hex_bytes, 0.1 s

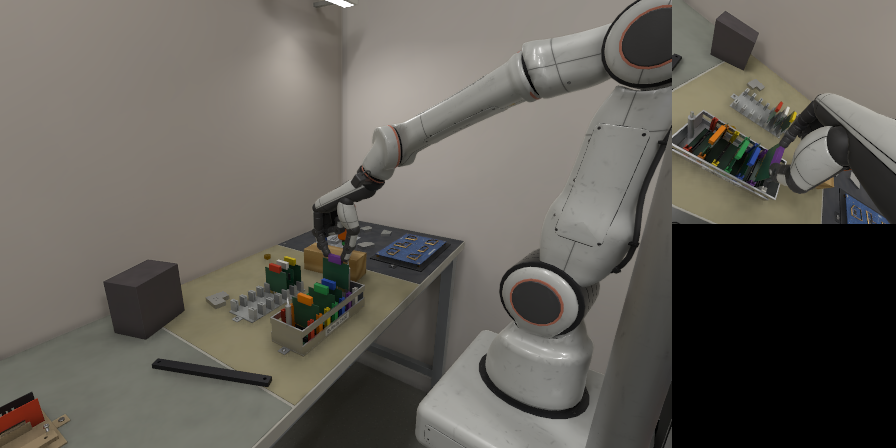R -3 328 805, 0 100 0, -82 0 58, 18, tips 21 39 176, 21 93 178, 10 64 89, -15 60 80, -31 59 72. Base. Camera 494, 0 30 95, 100 1 0

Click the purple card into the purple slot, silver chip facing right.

80080584C800800800FAC800800800800800800800800800800800800800800800800800800
